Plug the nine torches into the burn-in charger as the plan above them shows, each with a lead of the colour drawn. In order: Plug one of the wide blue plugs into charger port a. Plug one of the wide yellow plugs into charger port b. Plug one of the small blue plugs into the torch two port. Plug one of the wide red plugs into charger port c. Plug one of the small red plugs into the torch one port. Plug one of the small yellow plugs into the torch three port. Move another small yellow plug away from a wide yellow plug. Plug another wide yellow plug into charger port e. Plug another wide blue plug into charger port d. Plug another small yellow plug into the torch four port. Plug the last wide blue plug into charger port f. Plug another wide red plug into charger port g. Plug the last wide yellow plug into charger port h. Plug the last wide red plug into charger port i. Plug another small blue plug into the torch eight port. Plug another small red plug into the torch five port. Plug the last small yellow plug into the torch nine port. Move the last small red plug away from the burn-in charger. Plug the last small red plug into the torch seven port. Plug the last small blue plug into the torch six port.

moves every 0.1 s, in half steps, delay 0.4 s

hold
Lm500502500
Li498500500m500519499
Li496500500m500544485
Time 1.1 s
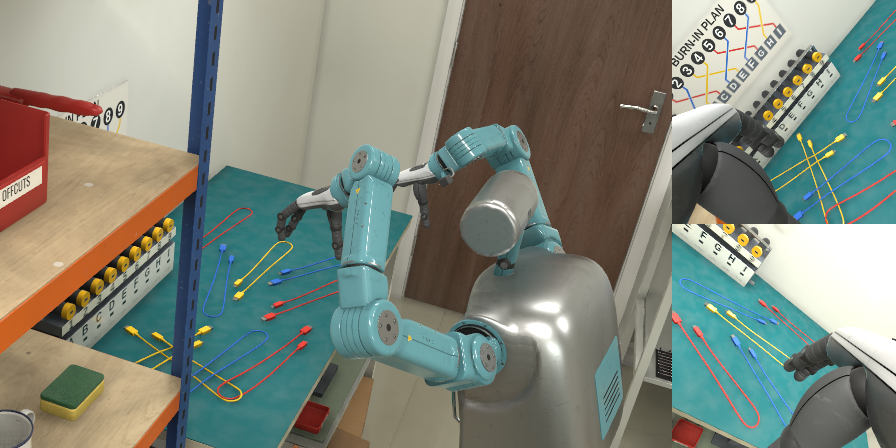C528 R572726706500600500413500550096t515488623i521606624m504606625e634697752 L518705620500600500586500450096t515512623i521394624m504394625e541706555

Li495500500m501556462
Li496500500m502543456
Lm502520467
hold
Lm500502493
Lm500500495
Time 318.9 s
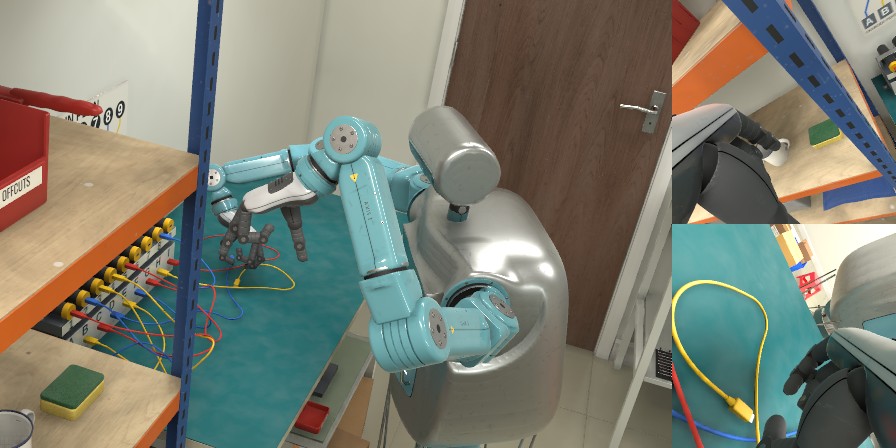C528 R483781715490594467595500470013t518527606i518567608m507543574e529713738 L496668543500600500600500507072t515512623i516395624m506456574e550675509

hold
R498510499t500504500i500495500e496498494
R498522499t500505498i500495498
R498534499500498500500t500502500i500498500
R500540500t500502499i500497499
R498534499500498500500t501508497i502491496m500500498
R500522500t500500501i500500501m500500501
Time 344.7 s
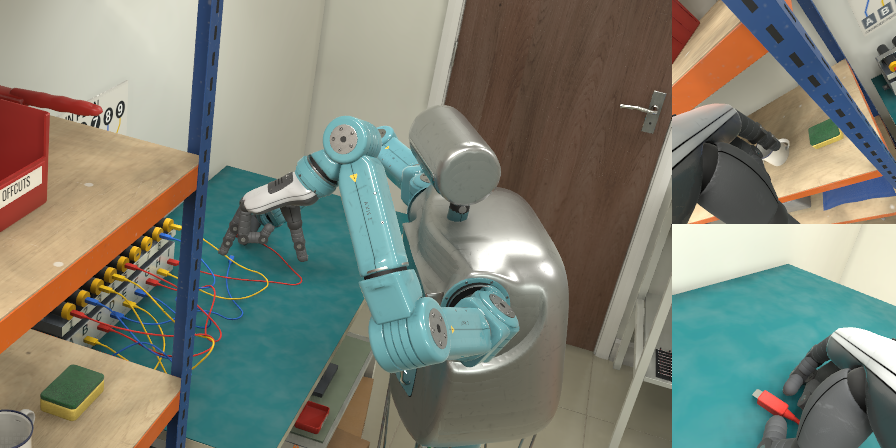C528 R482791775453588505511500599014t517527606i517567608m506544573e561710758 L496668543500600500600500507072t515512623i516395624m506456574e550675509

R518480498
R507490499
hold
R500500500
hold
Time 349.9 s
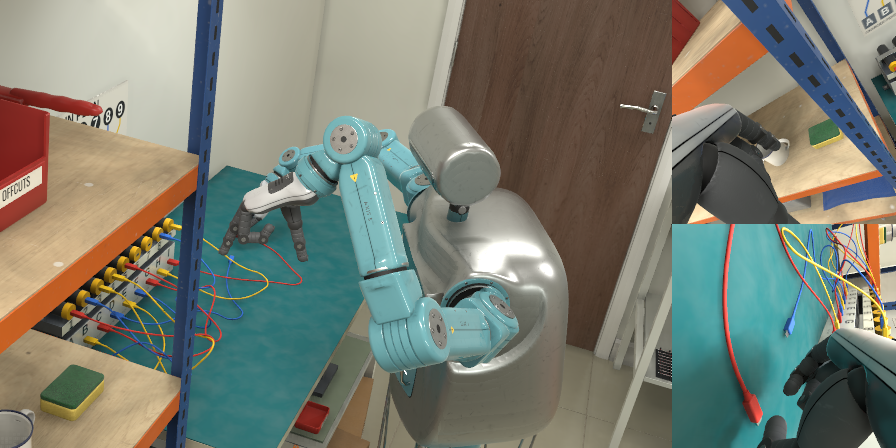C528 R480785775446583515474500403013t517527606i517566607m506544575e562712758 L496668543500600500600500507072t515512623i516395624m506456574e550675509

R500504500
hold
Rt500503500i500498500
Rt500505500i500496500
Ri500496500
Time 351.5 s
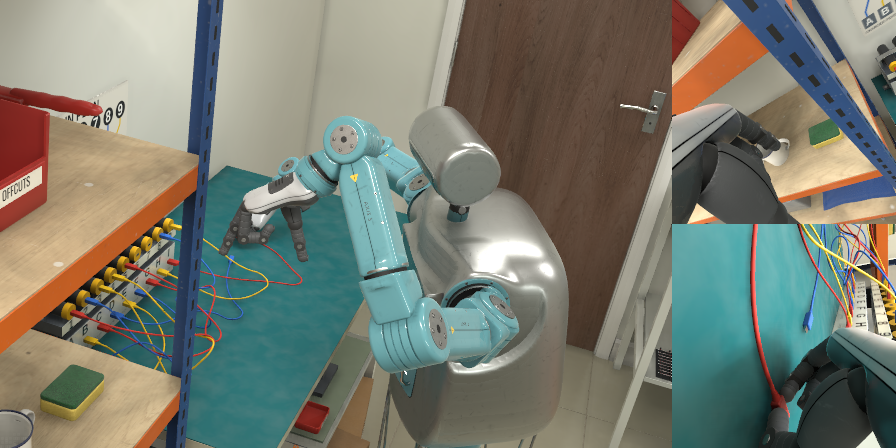C528 R480791775446583516471500404002t518534607i519557608m506544575e561717757 L496668543500600500600500507072t515512623i516395624m506456574e550675509

Rt501511494i501489494m500500497
Rm500500497
Rt501510494i502490494m500500497
Rt501511494m500500497
Rt501508496i502492496m500500497
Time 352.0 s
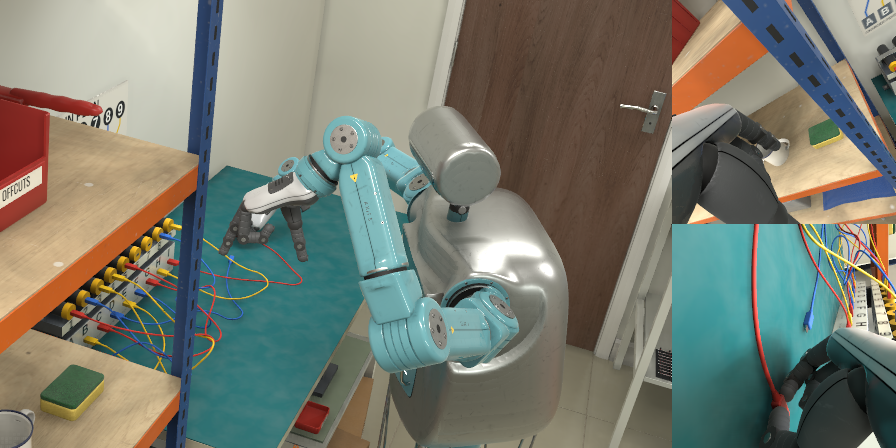C528 R480792775446583516471500404001t518534606i519557608m507544570e561717757 L496668543500600500600500507072t515512623i516395624m506456574e550675509

Rt501510495i502491494m500500497
Rt501512494i502489493m500500497
Rt502514492i503487491m500501498
R500496500t501511494i502490494m500501498
R500484500t501508496i502492496
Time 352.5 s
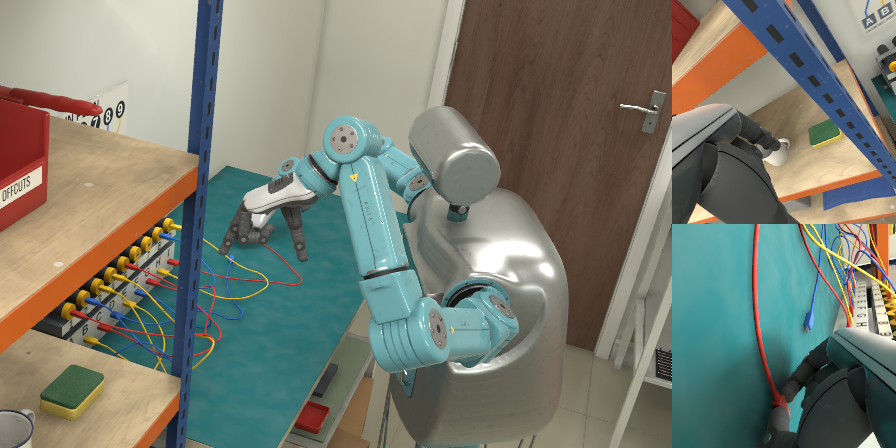C528 R480792775446583516471500404001t518534606i519557608m507544566e561717757 L496668543500600500600500507072t515512623i516395624m506456574e550675509

R499468497
R498450488
R496432477
R494418465
R493406452498500499500
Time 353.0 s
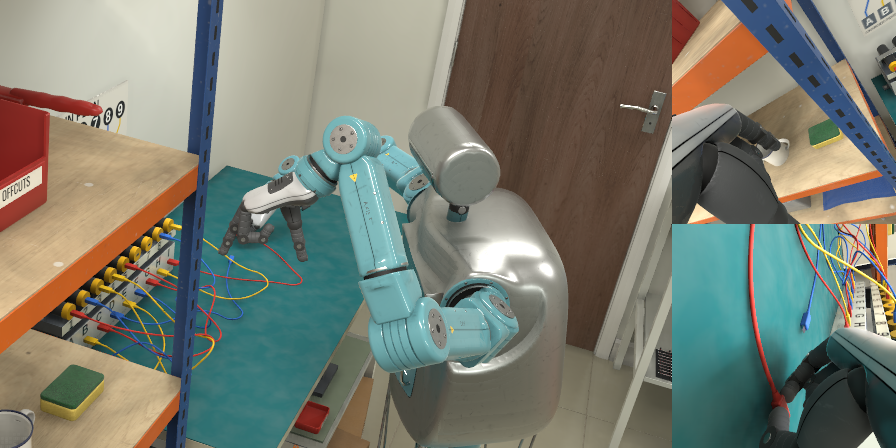C528 R480790775446583516471501404002t518534606i518557608m507545563e562716757 L496668543500600500600500507072t515512623i516395624m506456574e550675509

R491396441
R491400432
R489416425
R490442423
R493468422
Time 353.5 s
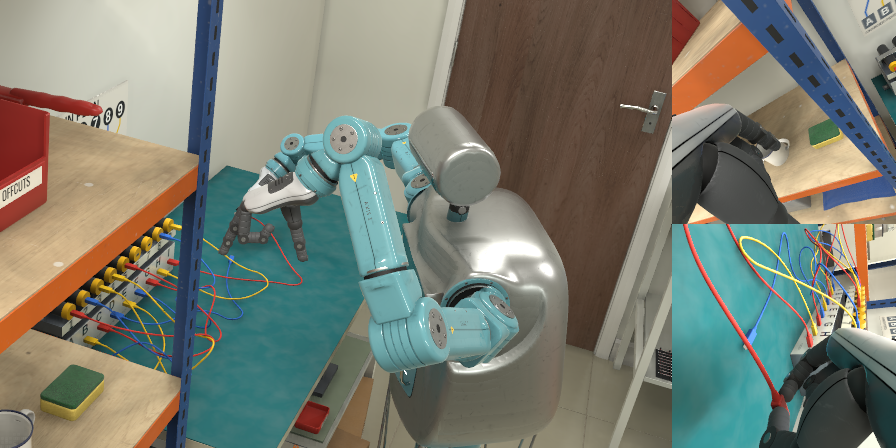C528 R479769766446583516471500404002t518534606i520557608m507545562e571707760 L496668543500600500600500507072t515512623i516395624m506456574e550675509

R506488421499498497500
R528498419
R551500421e539464498
R571500425e553454495
R571500429t501509495i501491494e548462493
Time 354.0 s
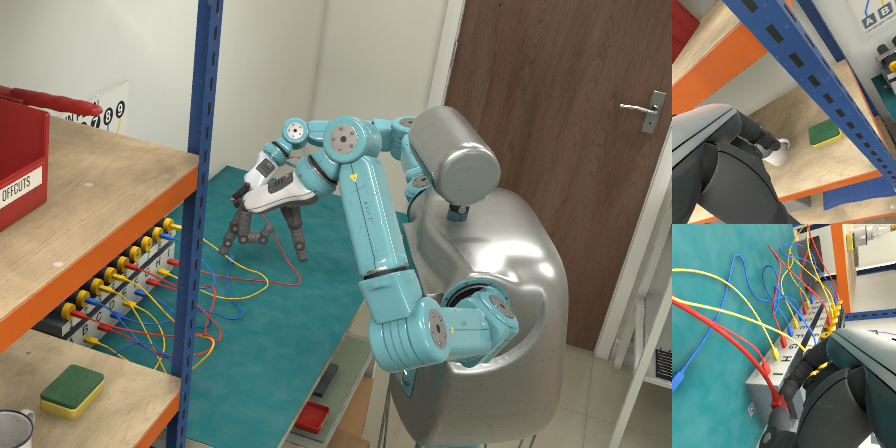C528 R477753746447583516471501404002t518534606i520557608m507545562e576702761 L496668543500600500600500507072t515512623i516395624m506456574e550675509

R558500435t501512494i501489493e537470493
R533502438t502514492i502487491
R504506437499498497500t502516491i503485490
R470506434t502515491i503486490
R443508432t501511494i502489493m500500499
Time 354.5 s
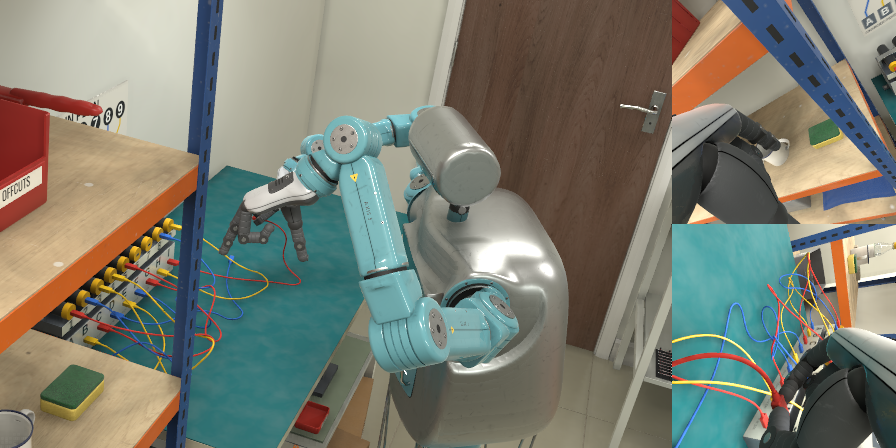C528 R491752726447583516472501404002t518534606i519557608m507545562e587693760 L496668543500600500600500507072t515512623i516395624m506456574e550675509

R417508432t501507496i501492495
R397508433t501508496
R386508435500500500500t501511494i502490493m500500501
R383508438t501513493i503488492
R386508446500500500500t501515492i503486491e387564438
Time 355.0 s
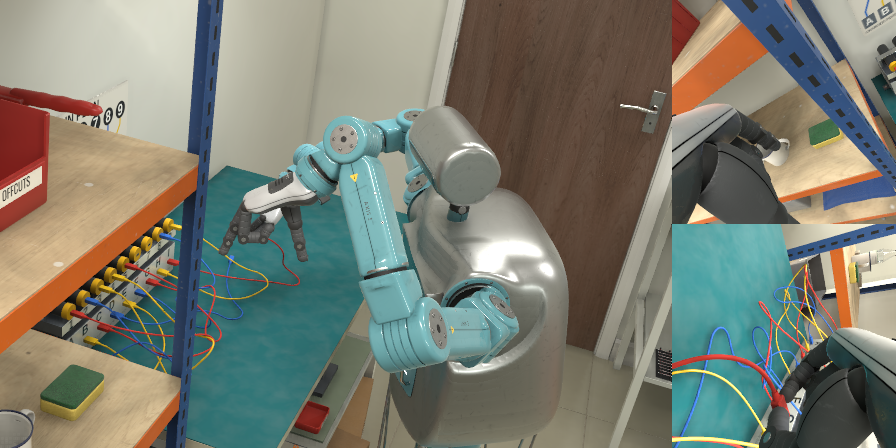C528 R486754709448584516473501404002t518534606i518557608m507545562e578697760 L496668543500600500600500507072t515512623i516395624m506456574e550675509

R395510456t501517490i503485489
R409510470t502518489i504483488
R424512485
R442510499t502520488i503481487
R461508506
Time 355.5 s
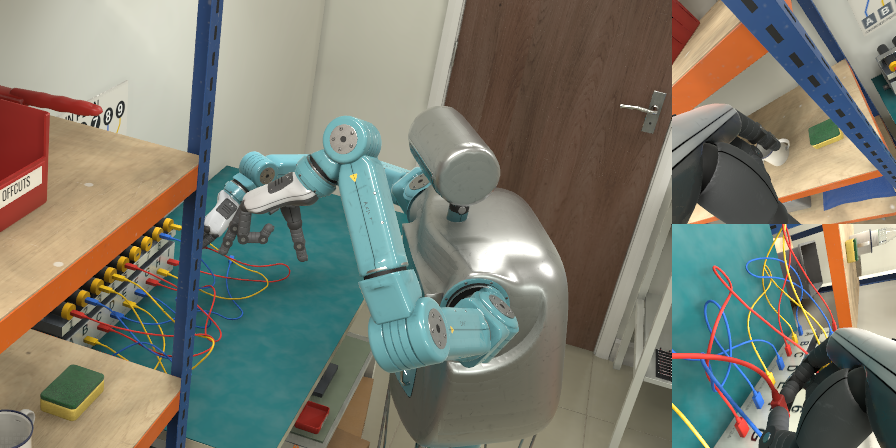C528 R459756694449585515473500404002t518534606i518557607m507545562e547722750 L496668543500600500600500507072t515512623i516395624m506456574e550675509

R477504508
Rt502519489i503482488
R497500501t502515492i503486491m500500499
Rt501510495i501489494
Rt501509495i502490494
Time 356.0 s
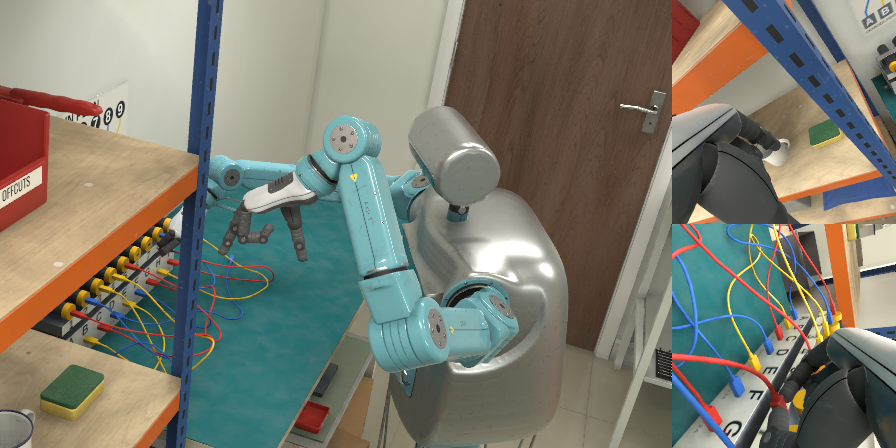C528 R441759690449585515473501404002t518534606i519557608m507545563e532727738 L496668543500600500600500507072t515512623i516395624m506456574e550675509

hold
Rm500500501
hold
hold
hold
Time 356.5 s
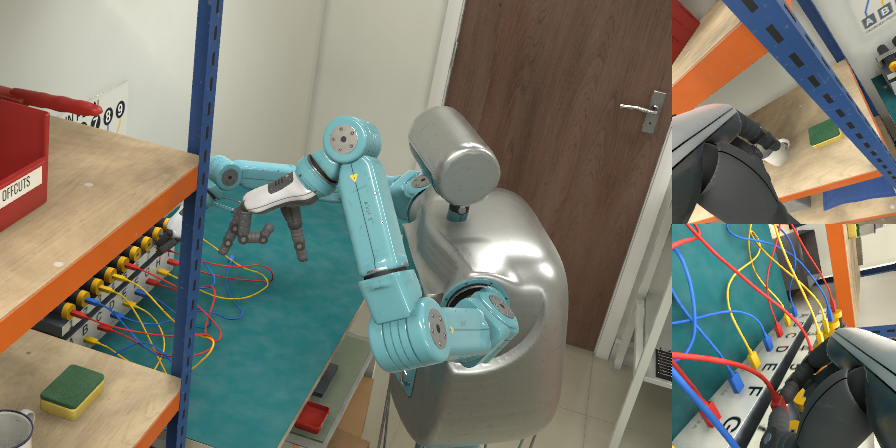C528 R440759691448584515473501404002t517534606i519557608m507545562e532727738 L496668543500600500600500507072t515512623i516395624m506456574e550675509

hold
R497498501497502501500
R493498501493502501500
R492498503488504504500
R492498503485504505500
R492498503485504505500
R490500503487504506500
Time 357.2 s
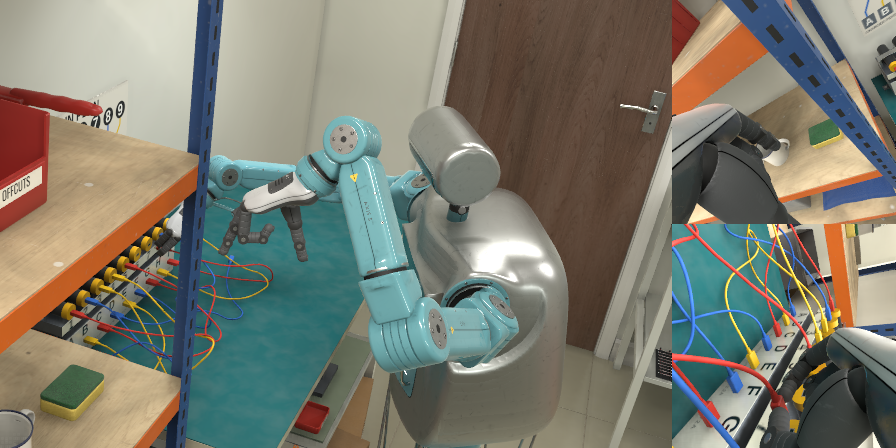C528 R439759691448584514472499404002t517534606i520557608m507545563e532727738 L496668543500600500600500507072t515512623i516395624m506456574e550675509

R490500504492502503500
R490500504
hold
Rt502511495i501489493
Rt502514493i501487491
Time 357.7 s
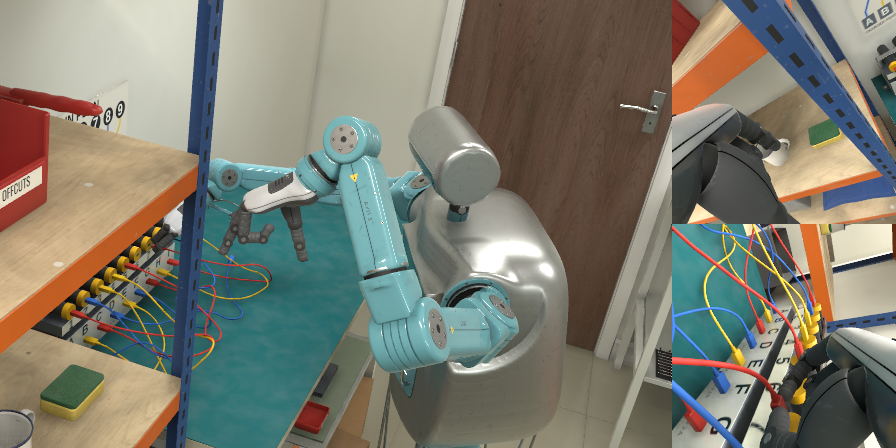C528 R437759691445583506469487406002t517534606i520557608m507545563e534729738 L496668543500600500600500507072t515512623i516395624m506456574e550675509

R497500501t502516492i501485490
Rt501514494i500487492
R497500501504500500500t502517491i501485489
R497502501510500497500t503519489i503483488
R497500503510500496500t503521488i504481487
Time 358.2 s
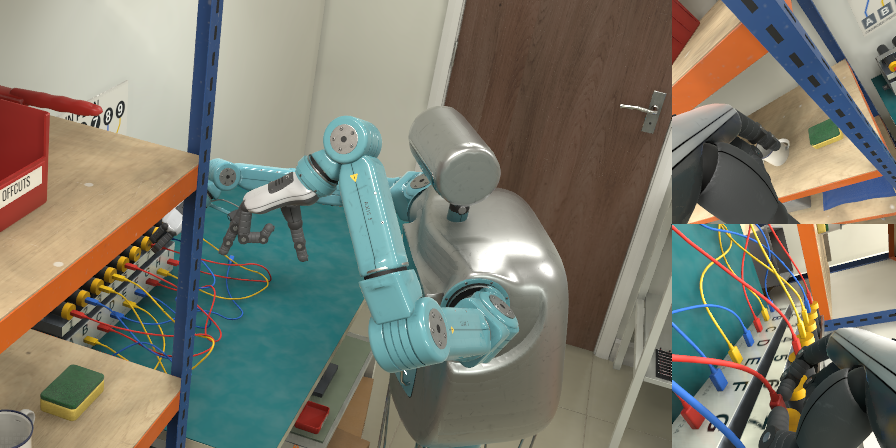C528 R436758692445583506469486406001t518534606i521556608m507545563e533729738 L496668543500600500600500507072t515512623i516395624m506456574e550675509

R497500503
R496502505t502521487
R494502504502502501500
R493502506
R491502505
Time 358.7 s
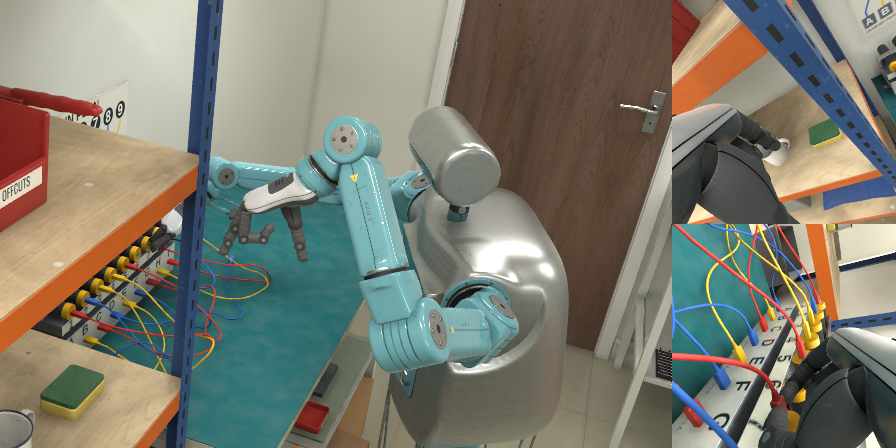C528 R436758691446584509469491405002t518534607i519556608m507545563e532728737 L496668543500600500600500507072t515512623i516395624m506456574e550675509

R491502507
R491502507
R491502507
hold
hold
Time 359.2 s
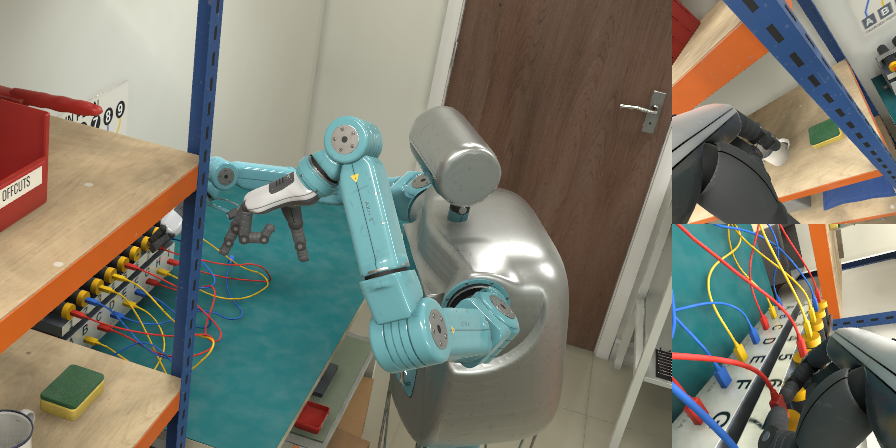C528 R436759691447584511469492405002t519534607i519557608m507545563e532728737 L496668543500600500600500507072t515512623i516395624m506456574e550675509

R488502508508496497500
R487502510513490494500
R488502508510492496500
R490502509
hold
hold
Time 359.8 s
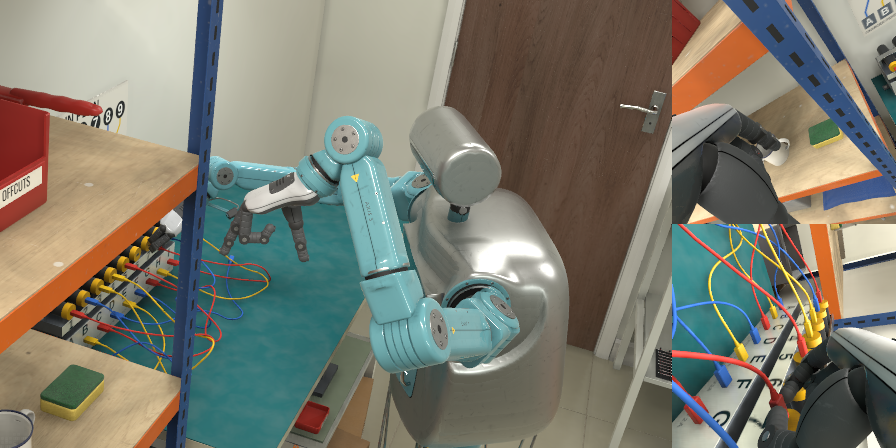C528 R435759692447584511470494405002t520534607i519557608m507545563e531728736 L496668543500600500600500507072t515512623i516395624m506456574e550676509

R488504508506500500500
R487504510508498501500
R487502510506498500500
R487502510
hold
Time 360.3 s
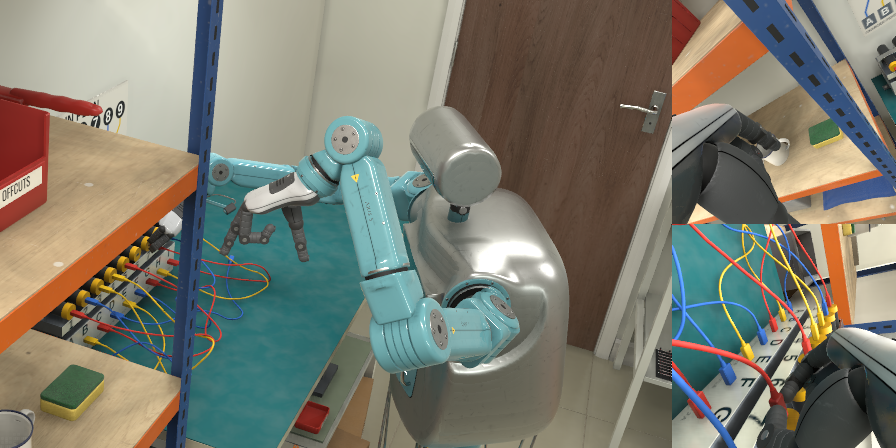C528 R435758692449585513474499403002t520534607i519557608m507545563e529727734 L496668543500600500600500507072t515512623i516395624m506456574e550676509

Rt499520488i504481486
hold
hold
R490502509
hold
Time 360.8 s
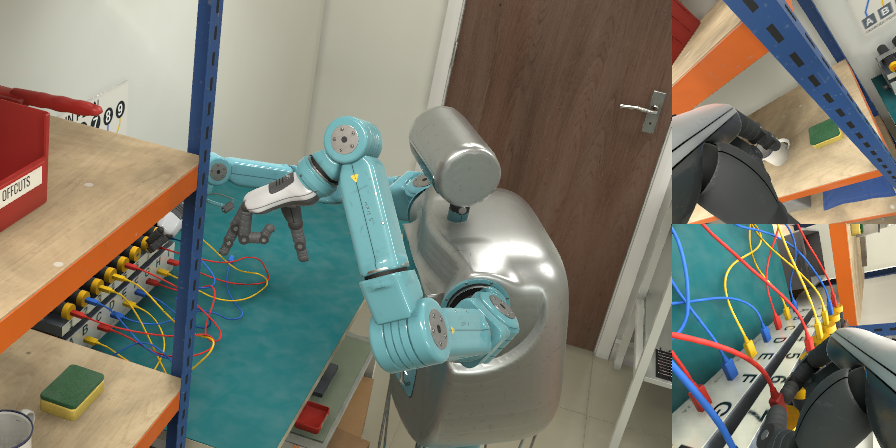C528 R434759692448584515476503403001t520535606i519557608m507545563e528726734 L496668543500600500600500507072t515512623i516395624m506456574e550676509

hold
R493504508
R498502506
R500502504t499511495i502489494
Rt501500500i500499500
Rt500499500i500501500
Rt500498500i499502500
R499502504t500497500i500502500
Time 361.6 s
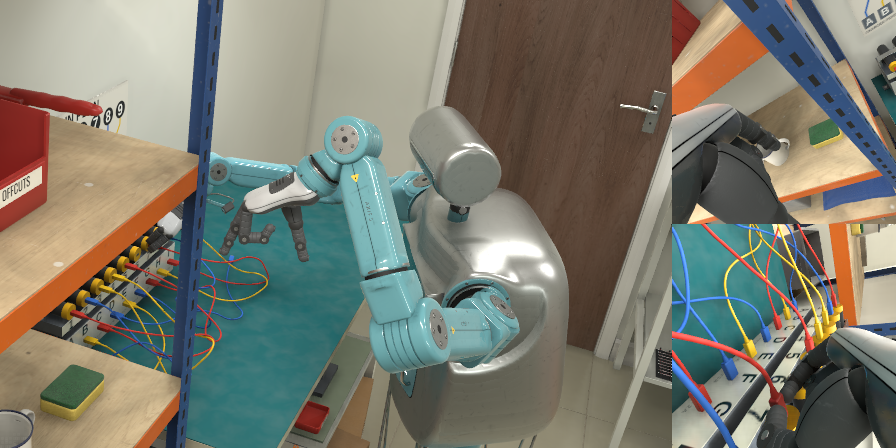C528 R434759692448584516476503403001t520535606i519557608m507545563e528726734 L496668543500600500600500507072t515512623i516395624m506456574e550675509

Rt500496500i499502499
Rt499496500i499506499m500499504
Rt498498500i498506499m500498507
Rm500499508
Rt498500500i500501500m500499507
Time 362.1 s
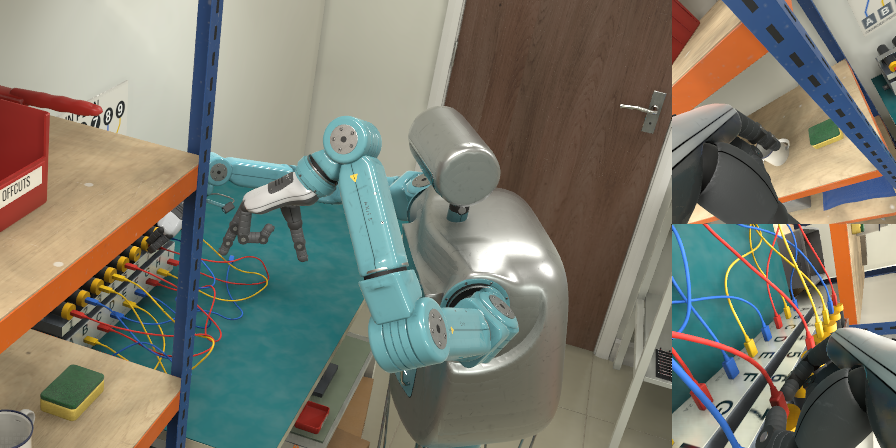C528 R434759693448584516475503403004t520533607i519559609m507545563e528726734 L496668543500600500600500507072t515512623i516395624m506456574e550675509

R504496500i500499500m500500505
R510488497
R523480492
R537474489
R546478493
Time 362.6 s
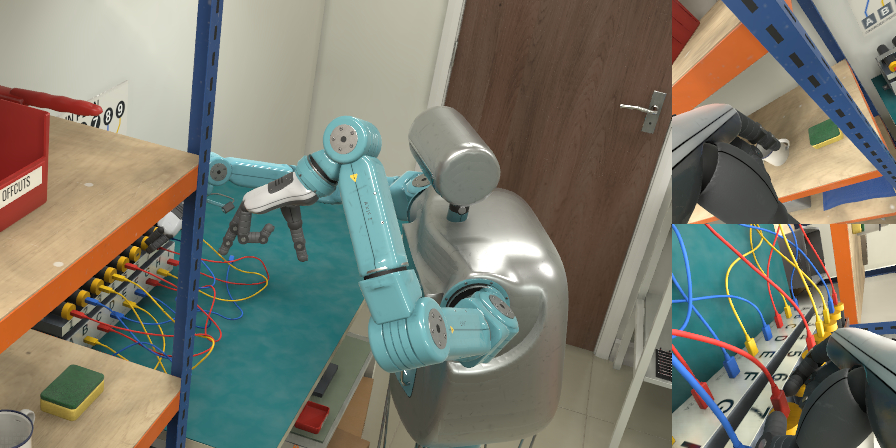C528 R434759693448584516475503403010t518530606i517566608m507543570e528726734 L496668543500600500600500507072t515512623i516395624m506456574e550675509

R546486503
R545492522500504500500t500497500i500502500
R546494542500510500500
R545496559500522500500
R544498567500534500500
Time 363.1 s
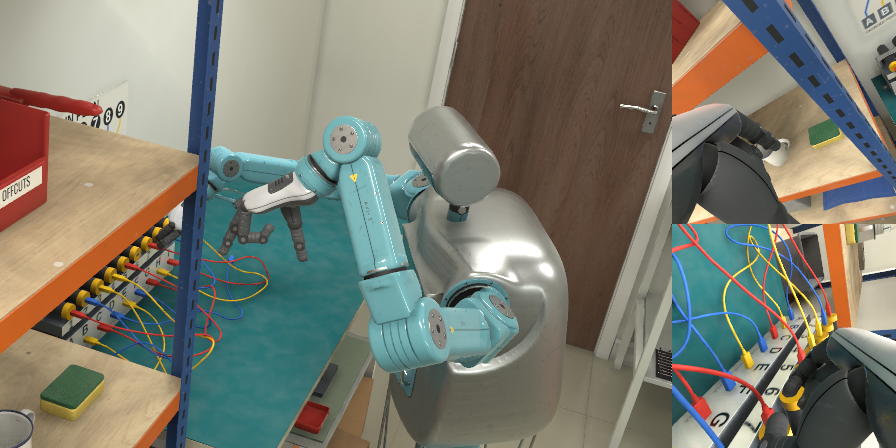C528 R442754691448584516475503403009t517530606i518565608m507543574e532725739 L496668543500600500600500507072t515512623i516395624m506456574e550675509

R540500568498542499500
R535500568497548501500
R532500565499552502500
R531504562500556500500
R530508559500556500500
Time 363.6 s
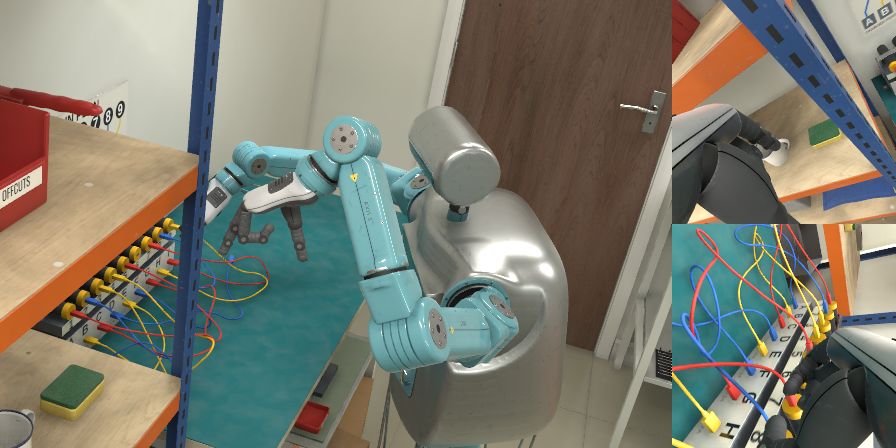C528 R454752703451584524460503408013t517527606i518567608m507543574e546721750 L496668543500600500600500507072t515512623i516395624m506456574e550676509

R528514559499556502500
R527520556501556503500
R528528554502554501500
R528540554500554500500
R527550552499552502500e499508497
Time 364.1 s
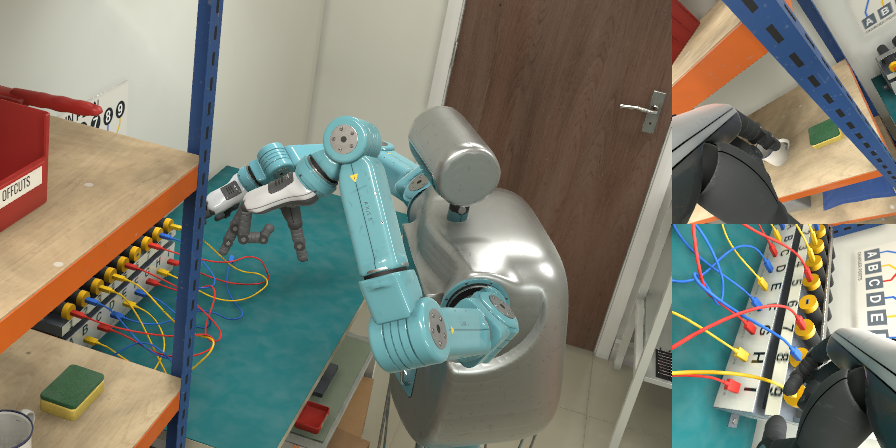C528 R462753719464584542426502433013t517527606i518567608m507543574e557716756 L496668543500600500600500507072t515512623i516395624m506456574e550676509

R523560544501546503500e495514496
R520570536502538501500e490524492
R517574528501528498500e494524493
R515568523500516500500
R511554515500508500500
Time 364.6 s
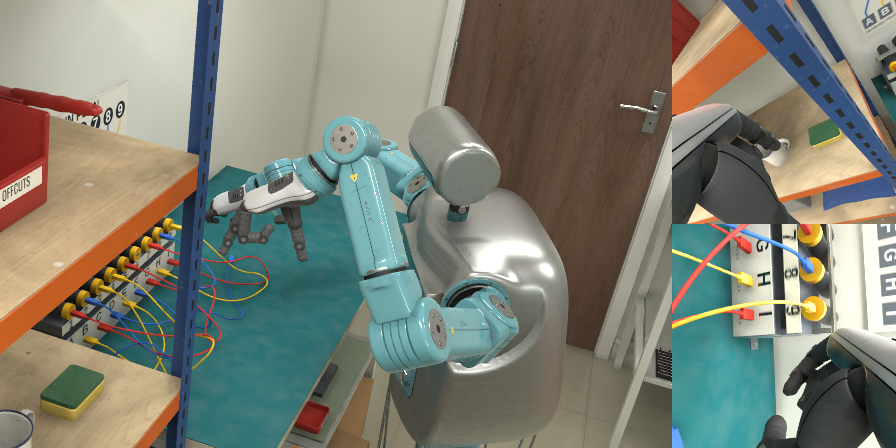C528 R471762736490583555402500482013t517527606i518567608m507543574e559716756 L496668543500600500600500507072t515512623i516395624m506456574e550675509

R509538510
R504522506
hold
hold
hold
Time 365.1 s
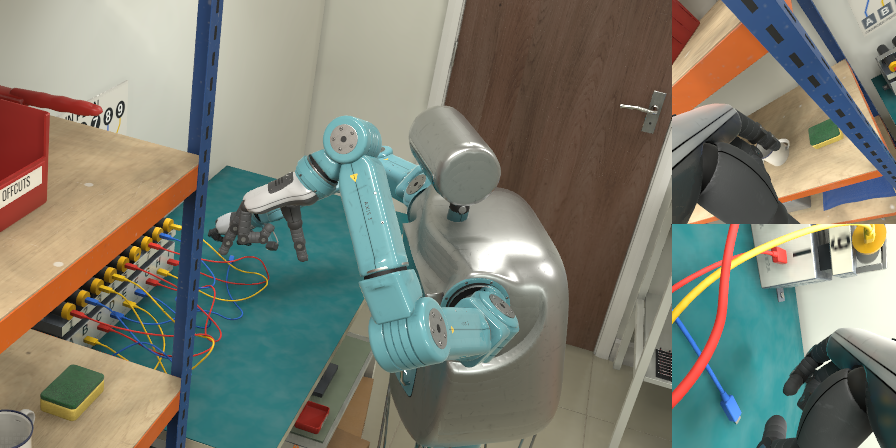C528 R476778743502583556400500504013t517527606i518567608m507543574e559721755 L496668543500600500600500507072t515512623i516395624m506456574e550675509

hold
R500512500
R500524500
R500536500502502501500
R500538500
R500534500
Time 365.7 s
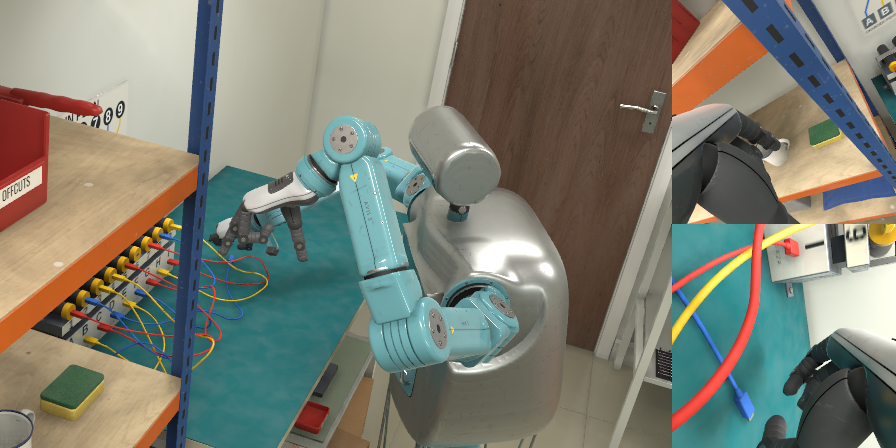C528 R477782744503583556400500504013t517527606i518567608m507543574e559722755 L496668543500600500600500507072t515512623i516395624m506456574e550675509

R501524498499500502500
R500512500
hold
hold
Rt500503500i500497500
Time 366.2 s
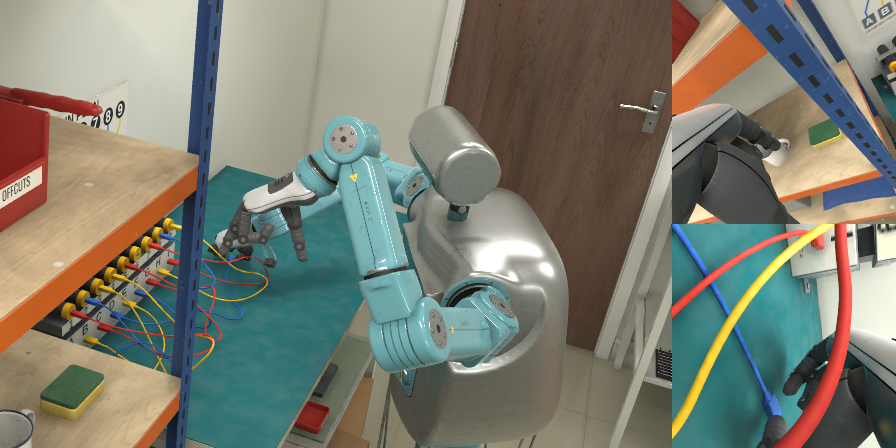C528 R477790744503582556400500505013t517527606i518567608m507543574e558726754 L496668543500600500600500507072t515512623i516395624m506456574e550675509

Rt500505500i500495500
hold
Ri501495500
Rt500502500i500495500
hold
Rt500502500i500495500
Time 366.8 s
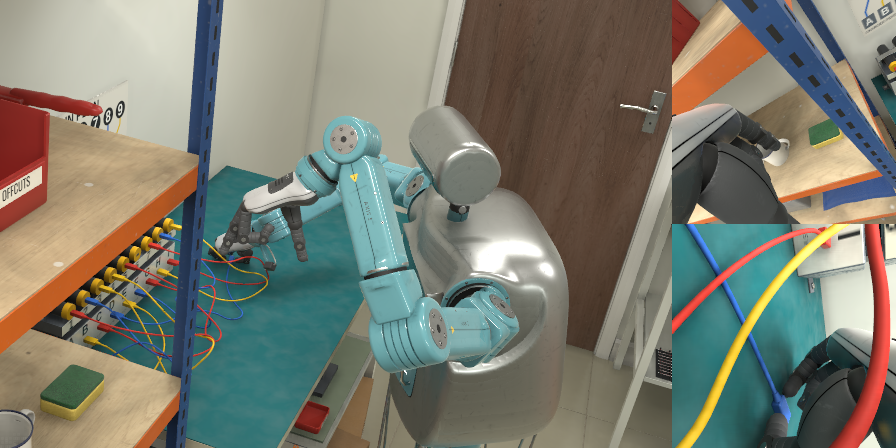C528 R477792744502583556400499505009t517530606i518564608m507543574e558727754 L496668543500600500600500507072t515512623i516395624m506456574e550675509

Rt500503500i500495500
Ri500498500
Rt501505497i501494497m500500499
Rt502513492i503488492m500500497
Rt503518488i504482487
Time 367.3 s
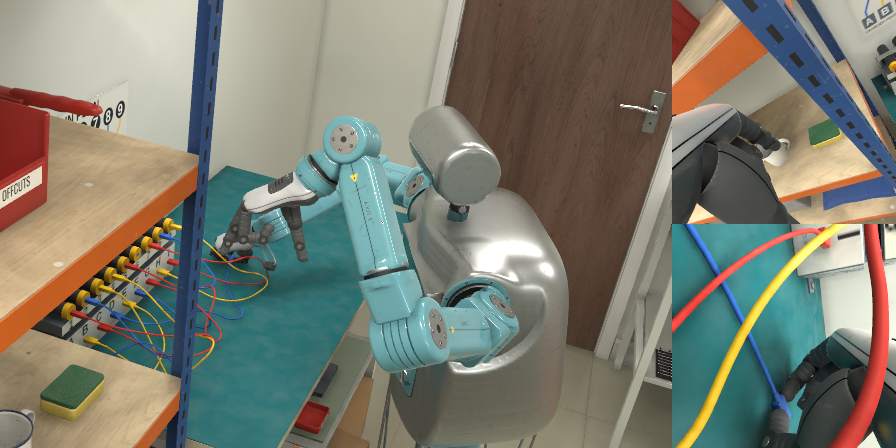C528 R477792744502583556400499505003t517533606i518558608m507543574e558727754 L496668543500600500600500507072t515512623i516395624m506456574e550675509

Ri504483488m500500497
Rt502520489i504481488m500500497
Rm500500497
Rt502519488i504481487m500500497
Rm500500497
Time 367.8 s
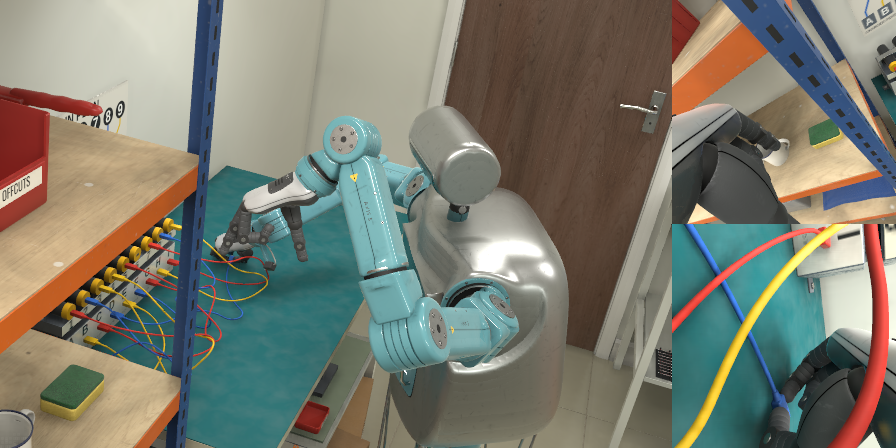C528 R477792744502583556400499505001t518534606i518557608m507543571e558727754 L496668543500600500600500507072t515512623i516395624m506456574e550675509

hold
Rm500500497
hold
hold
R500492500m500501498
R503478499500498500500
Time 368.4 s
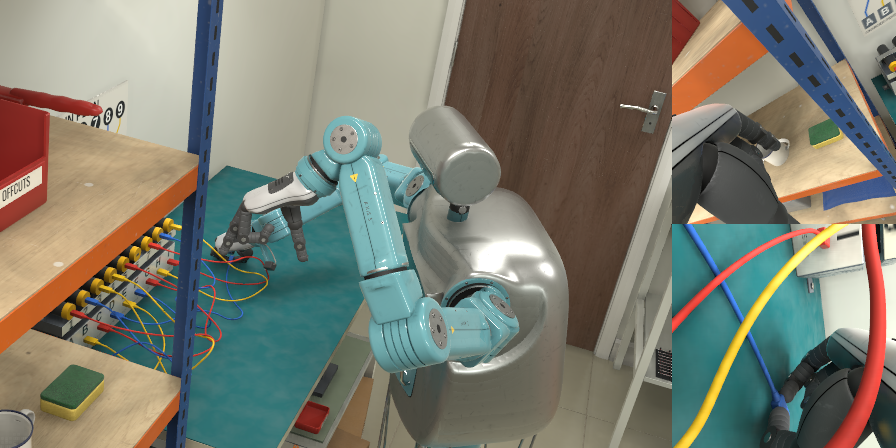C528 R477791744502583556400499505001t518535606i519557608m507543565e558727754 L496668543500600500600500507072t515512623i516395624m506456574e550675509

R513460499500492500500t502518489i503482488
R532450496500484500500t502514492i503485491m500501499
R557446493500468500500t501510495i502489494m500501498
R577448490499452497500m500501499
R591454482499438497500t501512493i502487492
R594462471499432497500t502514492i501486490m500500501
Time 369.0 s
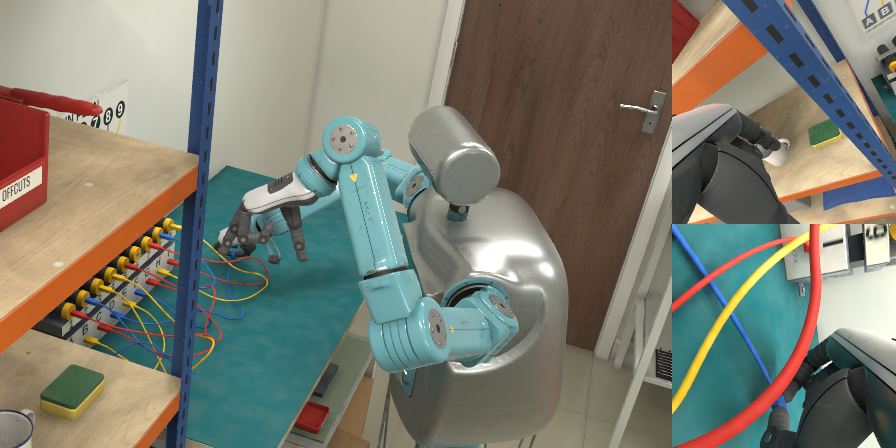C528 R479786744500583556400499501001t518535606i519557608m507544563e560723755 L496668543500600500600500507072t515512623i516395624m506456574e550675509

R592474457499428497500t502516491i500485489e579388484
R583482449497426497500t503517490i502483488
R565484440497426497500t503520488i504481486
R543482431500428496500
R516478422499434497500
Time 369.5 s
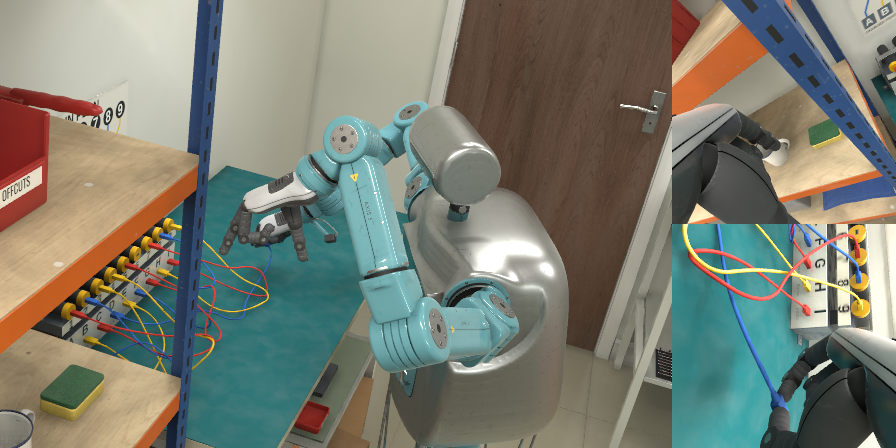C528 R499774739474582550412500453002t517534606i519557608m507545562e579693760 L496668543500600500600500507072t515512623i516395624m506456574e550675509

R493476420499442497500
R477474422499458497500
R466474424499474497500
R456474427498488499500t503518489i504483487
R448474430t502514492i503486491m500500499
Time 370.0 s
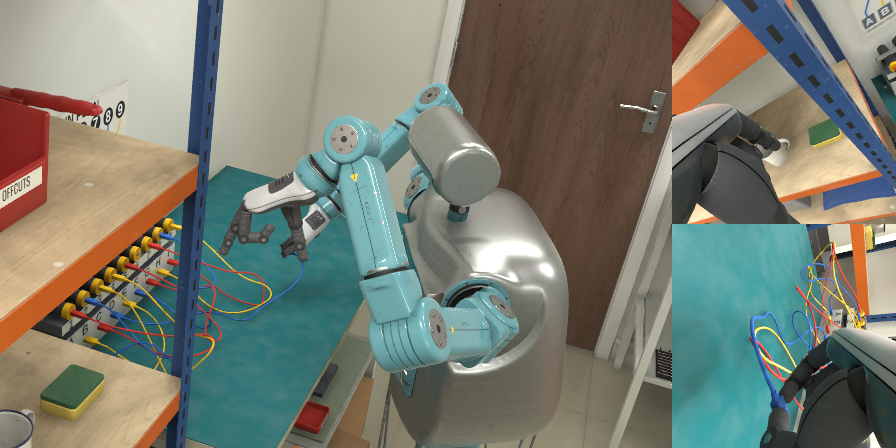C528 R510768720451583525457501410002t517534607i519557608m507545562e589678756 L496668543500600500600500507072t515512623i516395624m506456574e550675509

R443474432t502513493i503487492
R439474437t502515491i504485490
R432474443t502517490i504484489m500500501
R426476447t502519488i504482487
R423480450499498502500t502520487i504481486
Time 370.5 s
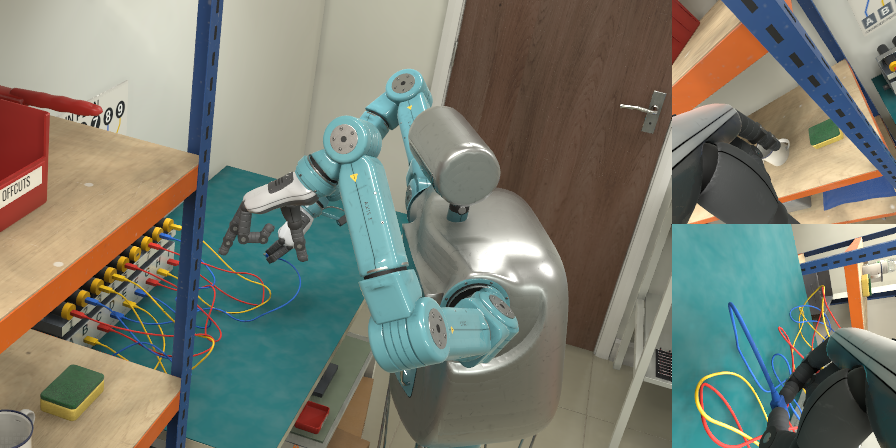C528 R499761700449584516472502404002t518534607i518556608m507545562e570671752 L496668543500600500600500507072t515512623i516395624m506456574e550675509

R417484454
R412490461t502520488
R407494467
R403498474
R399502479
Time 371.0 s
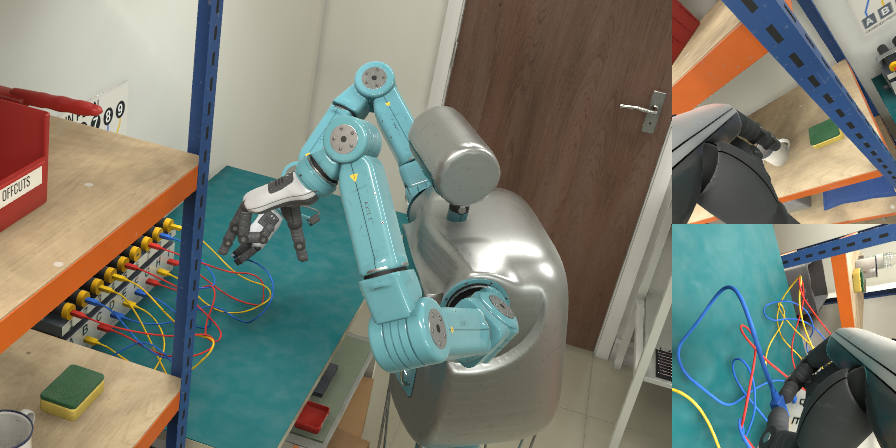C528 R483756686449585516473502404002t518534607i519556608m507545563e549665740 L496668543500600500600500507072t515512623i516395624m506456574e550675509

R396506484
R400508492
R411508501e457544474
R427508510e471550497
R446508517e479546504
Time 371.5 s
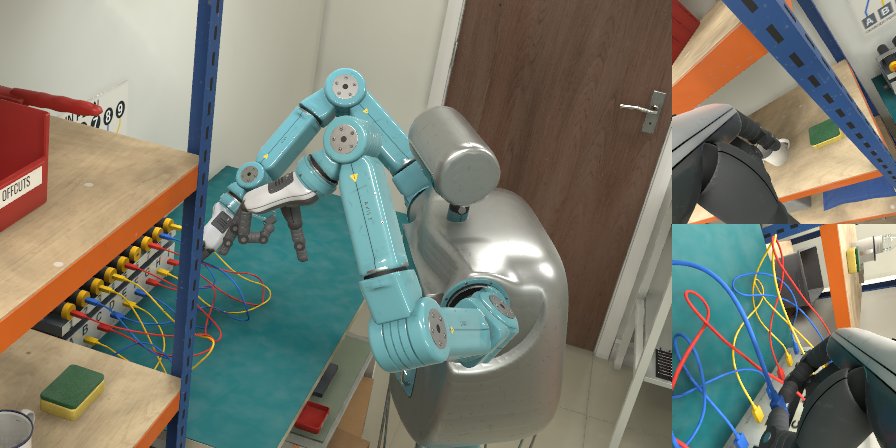C528 R459756677449585516473502404002t518534607i519556608m507545563e531667726 L496668543500600500600500507072t515512623i516395624m506456574e550675509

R464508514499502502500e488528502
R484502507
Rt502516491i503484489
R499500502t501512494i502488492m500500499
Rt501509496i502491494
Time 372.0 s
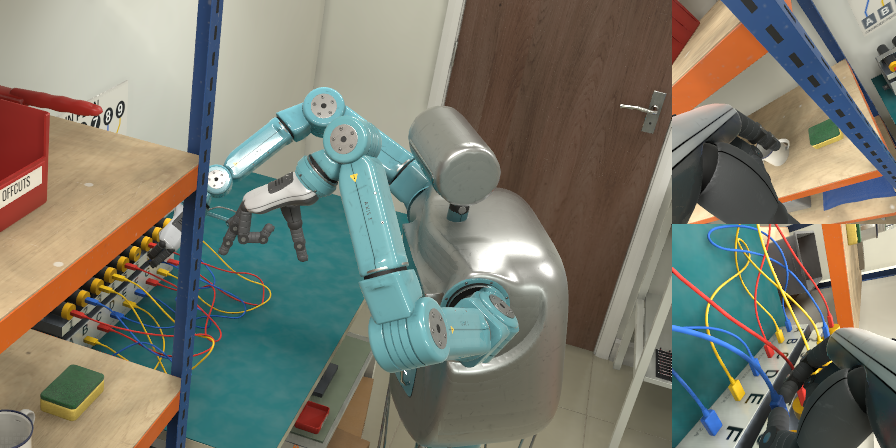C528 R437759677449585516473501404002t518534607i519556608m507545563e520677719 L496668543500600500600500507072t515512623i516395624m506456574e550675509

Rt501509495i502491494
hold
hold
hold
hold
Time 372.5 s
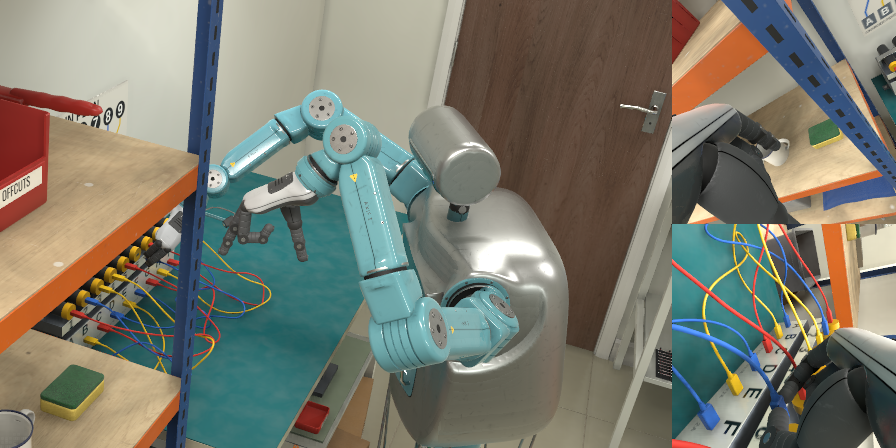C528 R436759678448584515473501404002t518534607i520556608m507545562e520678719 L496668543500600500600500507072t515512623i516395624m506456574e550675509

hold
R494498504
R489498506498500499500
R486498507
R484498507497500501500
R487500506
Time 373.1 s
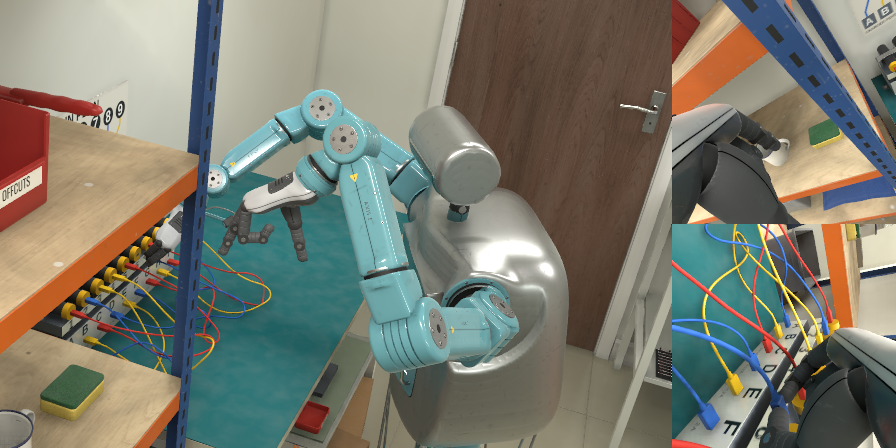C528 R436759678448584515473501404002t518534606i519557608m507545562e520678719 L496668543500600500600500507072t515512623i516395624m506456574e550675509

R490500504
hold
hold
Rt501511495i502489493m500500501
Rt501513493i503487491
